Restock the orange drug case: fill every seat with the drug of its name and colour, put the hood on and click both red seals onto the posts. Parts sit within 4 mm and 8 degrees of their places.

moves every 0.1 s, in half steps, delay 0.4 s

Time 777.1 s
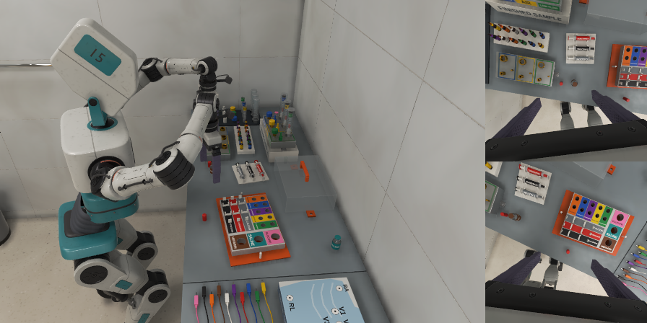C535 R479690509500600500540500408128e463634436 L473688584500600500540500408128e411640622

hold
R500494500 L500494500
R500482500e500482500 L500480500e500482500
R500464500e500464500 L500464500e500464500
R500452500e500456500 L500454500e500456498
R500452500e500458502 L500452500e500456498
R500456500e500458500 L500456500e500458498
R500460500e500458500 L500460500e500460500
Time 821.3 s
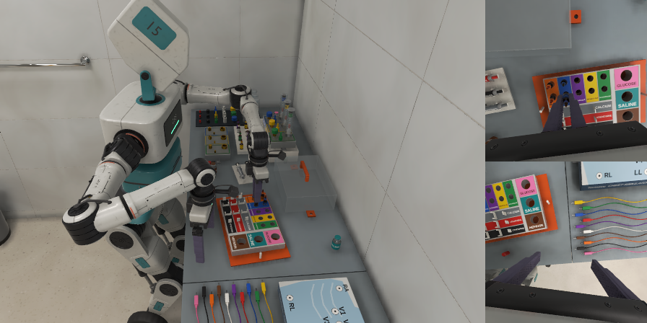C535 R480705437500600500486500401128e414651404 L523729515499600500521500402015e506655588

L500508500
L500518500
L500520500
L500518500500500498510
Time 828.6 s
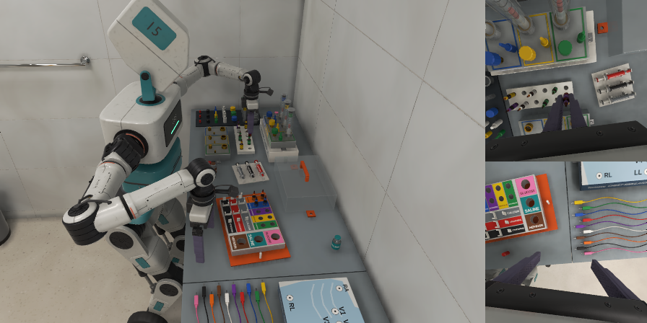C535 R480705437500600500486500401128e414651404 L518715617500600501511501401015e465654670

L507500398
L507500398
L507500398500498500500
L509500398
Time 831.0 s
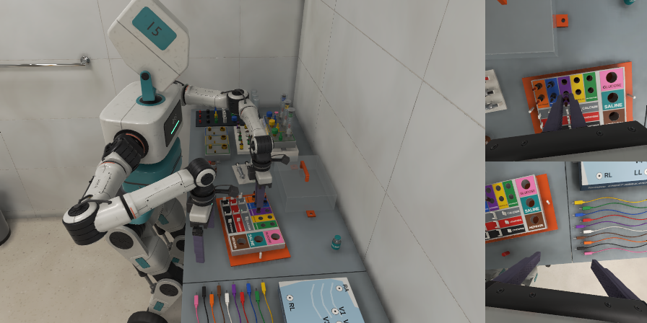C535 R480705437500600500486500401128e414651404 L524727506500600500520500402015e504655578

L502512502500498500500
L500516500
L500514500
L500508500
hold
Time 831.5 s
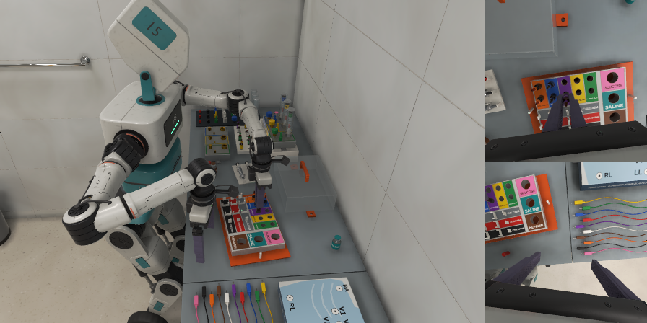C535 R480705437500600500486500401128e414651404 L525728506500600501520501402015e504655578

hold
L500510500
L500518500
L500520500
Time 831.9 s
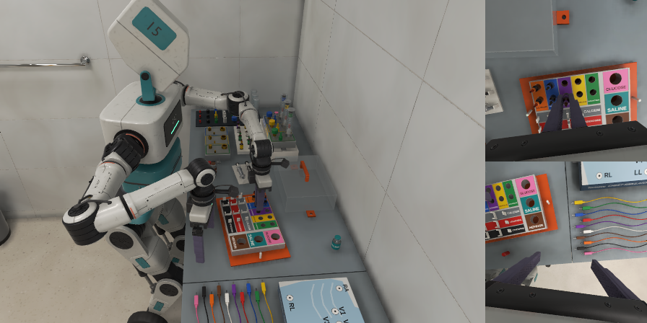C535 R480705437500600500486500401128e414651404 L525731506500600500521500402015e504656578

L500518500500500500510
L500512500500500500509
hold
hold
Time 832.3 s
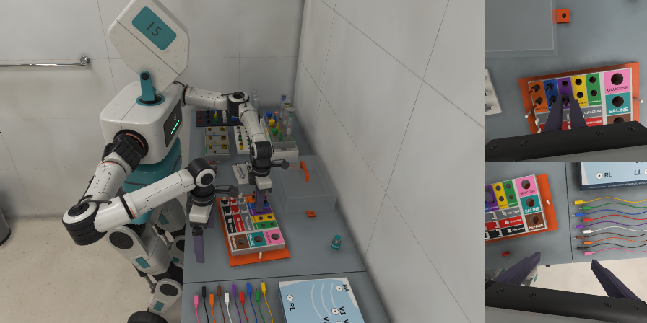C535 R480705437500600500486500401128e414651404 L525734506500600501521501402015e504658578

hold
hold
hold
hold
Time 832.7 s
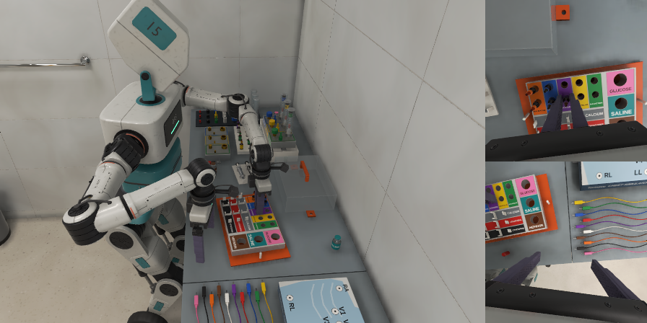C535 R480705437500600500486500401128e414651404 L525735506500600501521501402024e504659578

L500474500
L500446502500500500505
L499426510
L495420524
L491444553500502498500
L488476583500504496500
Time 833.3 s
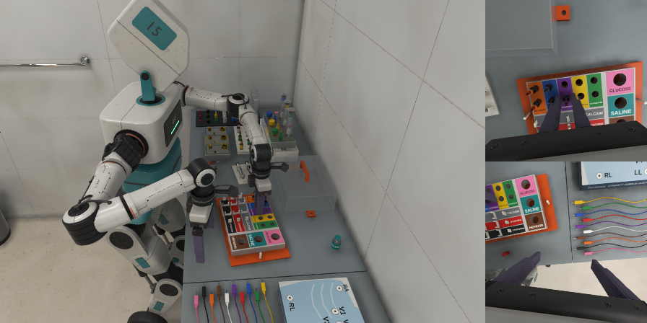C535 R480705437500600500486500401128e414651404 L525731506500600500521500402024e504656578

L486496597500504496500
L485504601500502496500
L485508601502502496500
L485508601502502498500e488492595
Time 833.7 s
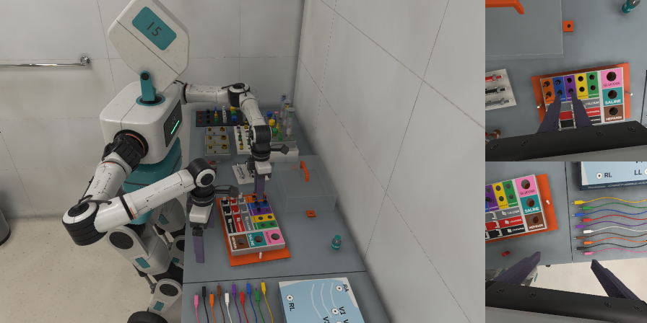C535 R480705437500600500486500401128e414651404 L523717517502600500519500402029e506649591

L483508601502502498500
L483508601502504498500
L485506601502504496500
L486506599
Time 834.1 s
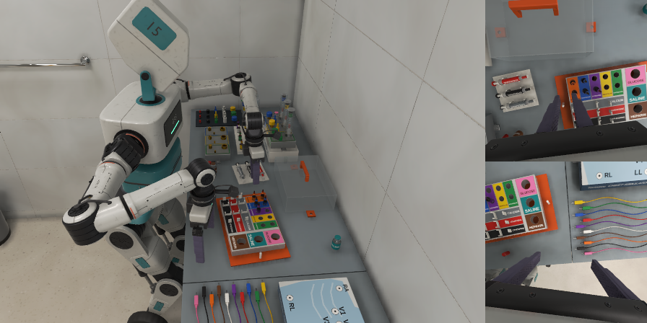C535 R480705437500600500486500401128e414651404 L520718537506600500518499402029e505647614

L486506599502502498500
L486506599502502496500
L484506599502502496500
L486506599502504496500
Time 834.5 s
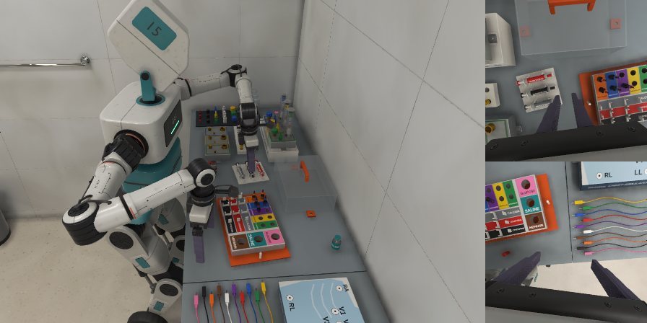C535 R480705437500600500486500401128e414651404 L517719559509600500515499401029e498648635

L486506599
L486506599502502496500e414508572
L486506599502502496500e410508563
L486506599502502496500
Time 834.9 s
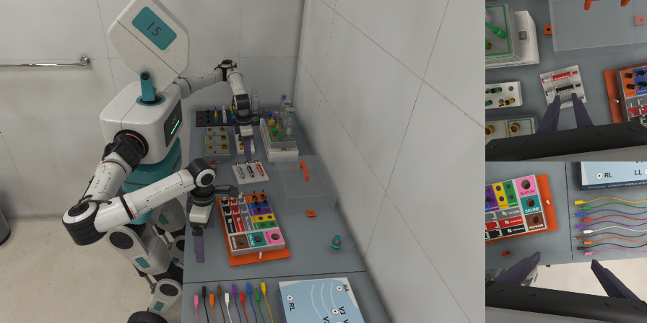C535 R480705437500600500486500401128e414651404 L514721584512599501513499401029e484651655

L486506597502502496500
L485506591502502496500
L489504571
L492502549500502498500
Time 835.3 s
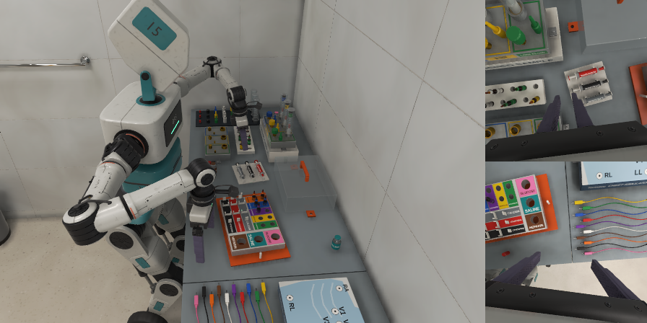C535 R480705437500600500486500401128e414651404 L511722603515599501511499401029e464654670

L497502526
L499500508502500500500
hold
L502500500
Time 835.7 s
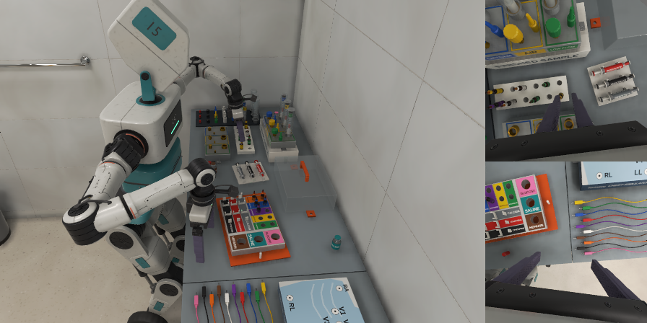C535 R480705437500600500486500401128e414651404 L508723620517599501510500400029e446657677

L500504500
L500516500
L500532500
L502540500
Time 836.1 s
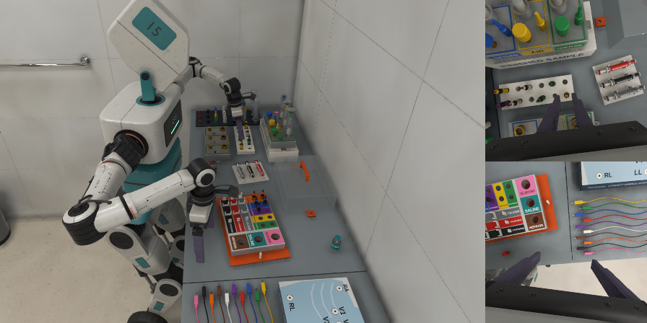C535 R480705437500600500486500401128e414651404 L508723623517598502509500400029e445657677

L502542500
L500538500
L500530500
L500518500
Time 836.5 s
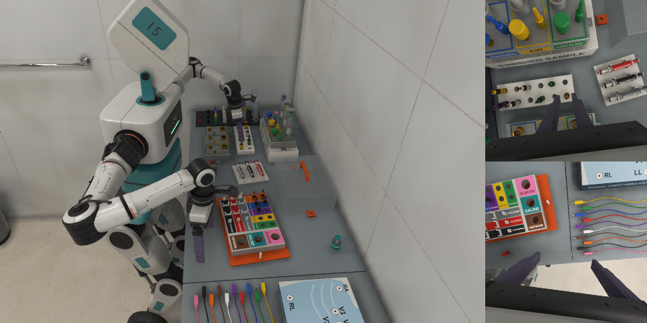C535 R480705437500600500486500401128e414651404 L508729623517598502509500400029e446658677

hold
hold
L500498498500500500483
hold
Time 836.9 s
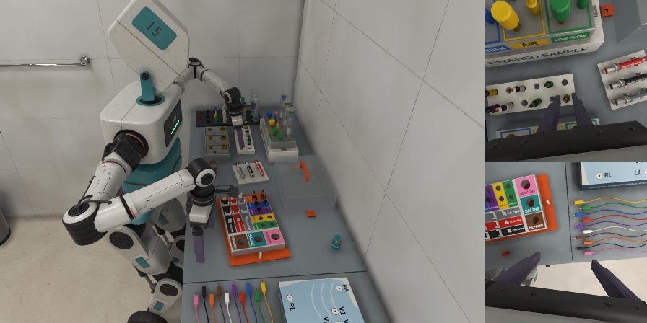C535 R480705437500600500486500401128e414651404 L508735623517598502510500400029e447658677

hold
hold
hold
hold
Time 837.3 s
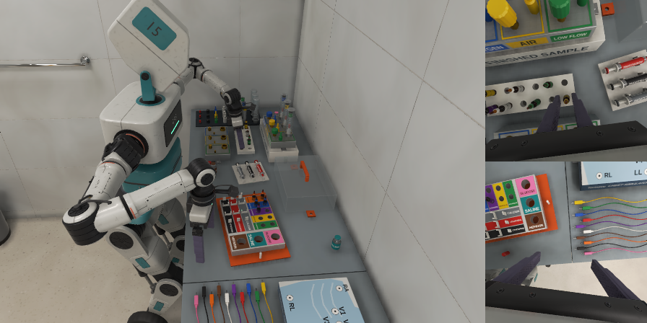C535 R480705437500600500486500401128e414651404 L508736623517598502510500400028e447658676

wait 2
L500474500
L500446496
L503430474
L509430447500502502500
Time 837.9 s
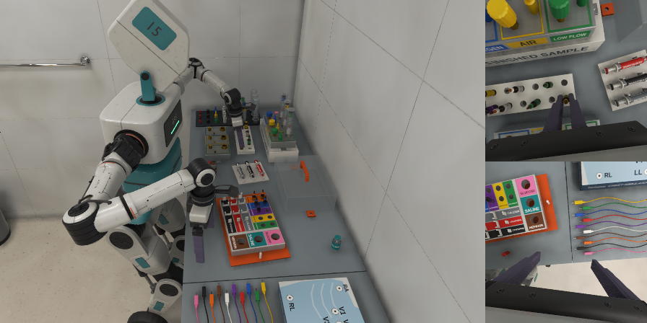C535 R480705437500600500486500401128e414651404 L508736623517598502510500400015e447658676

L514450421e582476474
L516472403500502500500e600470460
L517486397500504500500
L515492395498506500500
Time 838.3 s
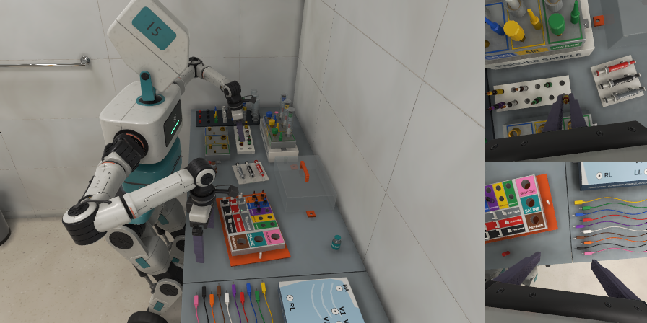C535 R480705437500600500486500401128e414651404 L510720614517598502509500400015e452656675

L515494395
L515494395498504500500e586480424
L517496395e579480417
L517496395498504500500e572486408
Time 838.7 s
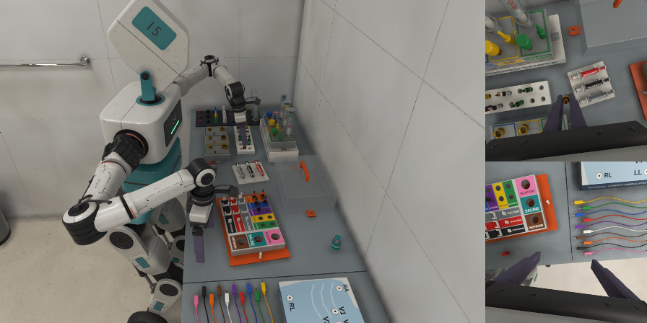C535 R480705437500600500486500401128e414651404 L513717595517599502506501400015e474651664

L515496395498506500500e562488407
L515494395
L515494395498504498500
L517496395
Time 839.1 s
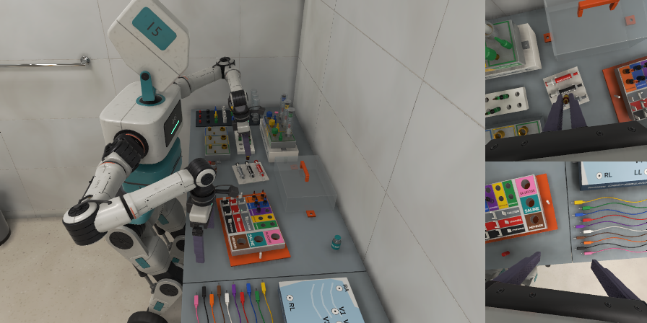C535 R480705437500600500486500401128e414651404 L516716569517599501503501400015e493647645

L517496395500504500500
L517496395498506500500
L517496395
L517498397498504498500
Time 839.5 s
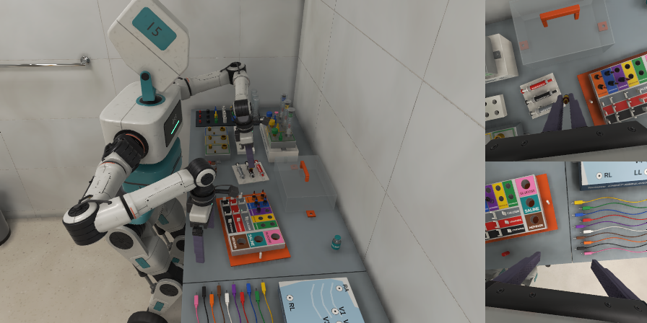C535 R480705437500600500486500401128e414651404 L519715548517599501501501400015e503645623

L517498395
L517500395498504498500
L517504399498506498500
L518510407
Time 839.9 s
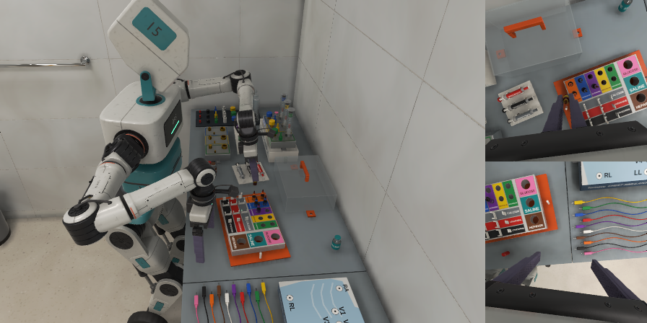C535 R480705437500600500486500401128e414651404 L523715522517599500498501400015e506645600

L514526433
L509544459498502498500
L506550483
L504544497
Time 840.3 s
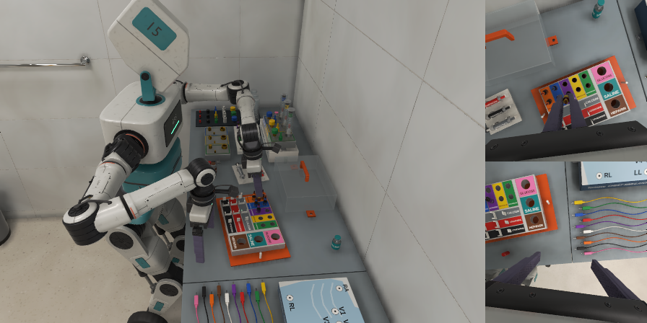C535 R480705437500600500486500401128e414651404 L525716503517599500495501400015e503647577

L502526500
L500510500
hold
hold
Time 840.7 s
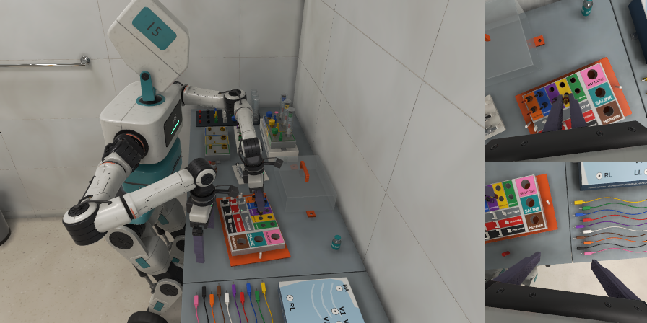C535 R480705437500600500486500401128e414651404 L527726497517598499494500400015e501653571

L500504502
L498510502
L498516500
L500516500
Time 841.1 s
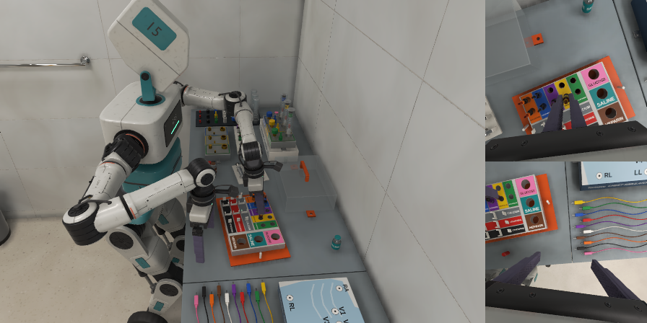C535 R480705437500600500486500401128e414651404 L527727497518598499494500400015e501654571

L500510500
hold
hold
L500510500
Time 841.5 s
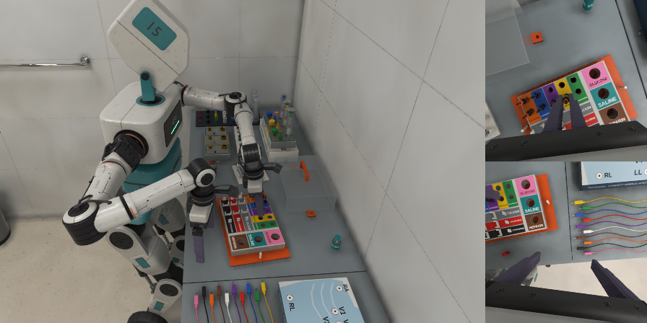C535 R480705437500600500486500401128e414651404 L526730497517598499494500400015e501655571

L500518500
L500520500
L500516500502500500510
L500510500500500500509
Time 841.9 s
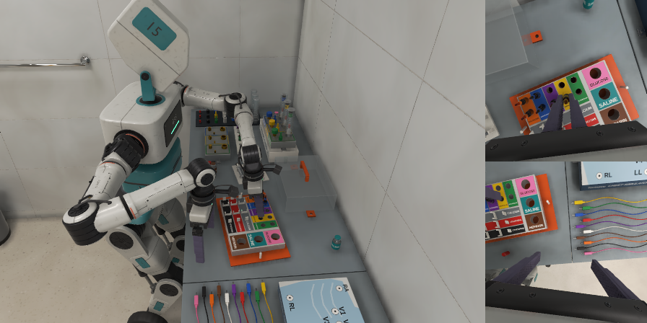C535 R480705437500600500486500401128e414651404 L526731497518598499494500400015e501656571

L500504500500500500500
hold
hold
hold
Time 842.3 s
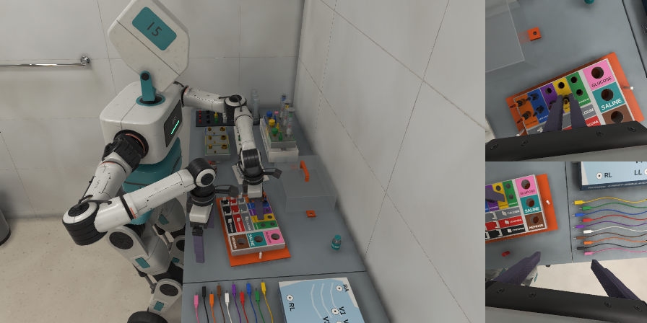C535 R480705437500600500486500401128e414651404 L526734497517598499494500400021e501657571

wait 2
L500476500
L500448502500500500504
L497430512500496500500
L493430525500488500500
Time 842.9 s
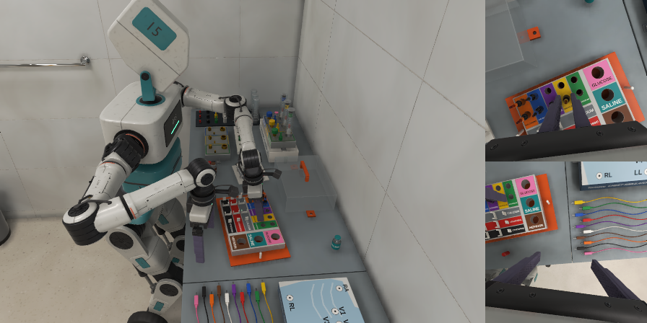C535 R480705437500600500486500401128e414651404 L526734497517598500494500400024e501658571

L490454547500468500500
L488484565500450500500
L482502576502444500500
L480508580502444500500
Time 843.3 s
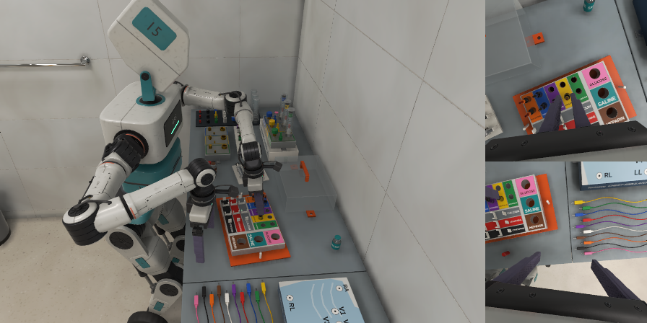C535 R480705437500600500486500401128e414651404 L526723499518598500497500400024e502650574

L480510582502442500500
L480510582502442500500
L480510582502442500500e505494557
L480510580500442500500e503494559
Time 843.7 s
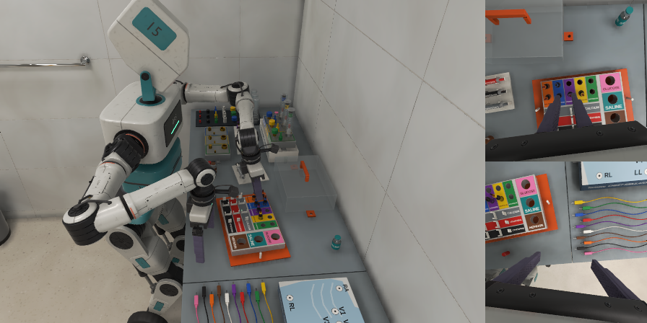C535 R480705437500600500486500401128e414651404 L523719514517598506533500405028e505648586

L480510580500444500500
L480510578502444500500
L480512576502442500500
L478516576502442500500
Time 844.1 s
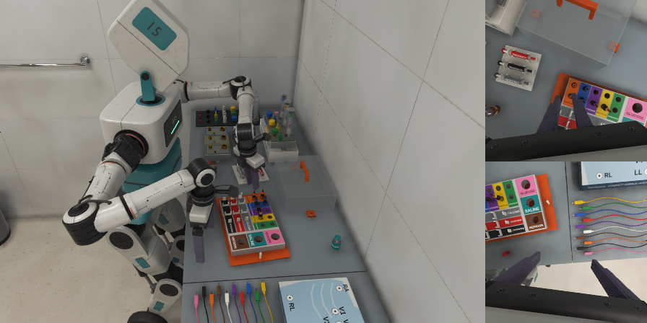C535 R480705437500600500486500401128e414651404 L518721532513598513570500429028e506647599

L478518578502444500500
L478520578502444500500
L478524580502444500500
L478528578502448502500
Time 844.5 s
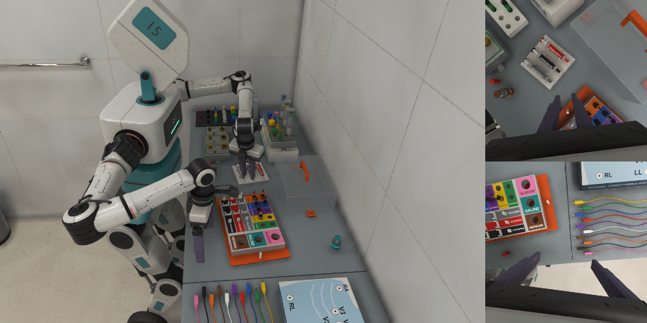C535 R480705437500600500486500401128e414651404 L513725551506598518595500470028e506648613

L482524562502458502500
L489516543502470500500
L495510522502484500500
L497504506500496500500
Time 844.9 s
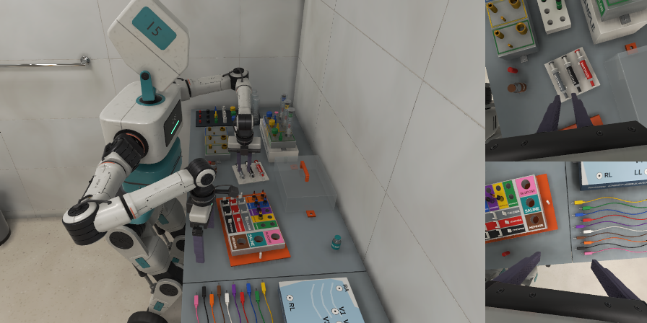C535 R480705437500600500486500401128e414651404 L509730569497598520599500511028e502651629

hold
hold
L500512498
L500524498500502500500e503504494
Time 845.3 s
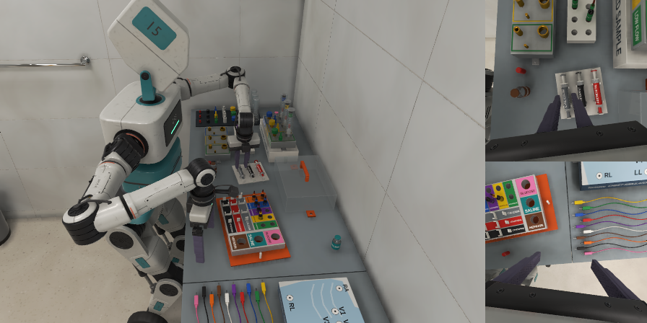C535 R480705437500600500486500401128e414651404 L507732575494598520597500526028e499652634

L498528500
L500526500
L500524500
L500522500
